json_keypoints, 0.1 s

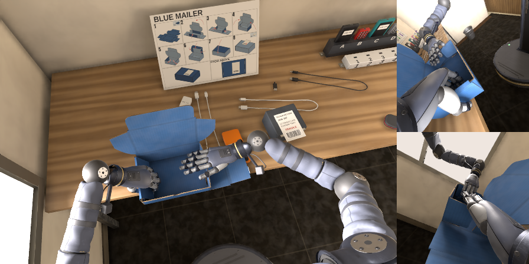R 468 -44 816, -11 49 -86, 23 86 46, 30, tips 56 103 74, 27 143 97, 4 154 102, -17 145 98, -40 123 85. L 496 178 829, 0 0 -100, 20 98 0, 41, tips 15 -19 125, 21 -75 125, 4 -75 125, -13 -75 122, -27 -78 109. Base. Camera 189 93 1777, 42 -16 -89, -37 -93 -1
{"right": {"points": [480.8, -103.1, 919.5, 462.3, -65.1, 804.4, 473.8, -22.3, 827.6], "thumb": [56.0, 103.5, 74.3], "index": [26.7, 143.3, 96.6], "middle": [4.3, 153.7, 102.1], "ring": [-17.4, 144.7, 97.7], "little": [-40.0, 122.7, 85.3]}, "left": {"points": [495.7, 178.1, 948.9, 501.7, 207.9, 828.8, 489.3, 147.9, 828.9], "thumb": [15.3, -18.7, 124.6], "index": [20.5, -75.0, 124.9], "middle": [3.8, -75.0, 124.8], "ring": [-12.6, -75.4, 121.5], "little": [-27.3, -77.5, 109.1]}, "base": [0.0, 0.0, 0.000]}

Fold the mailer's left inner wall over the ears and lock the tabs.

{"right": {"points": [480.8, -102.8, 918.3, 461.9, -65.0, 803.2, 473.5, -21.9, 826.4], "thumb": [56.5, 103.2, 74.3], "index": [26.8, 143.3, 96.5], "middle": [4.4, 152.9, 102.8], "ring": [-17.5, 144.6, 97.8], "little": [-39.9, 123.1, 84.9]}, "left": {"points": [496.1, 184.6, 947.2, 499.9, 204.9, 826.8, 490.2, 159.8, 827.7], "thumb": [15.3, -31.1, 124.6], "index": [20.7, -76.0, 125.0], "middle": [3.8, -68.0, 125.3], "ring": [-12.6, -63.0, 121.5], "little": [-27.3, -65.2, 109.1]}}
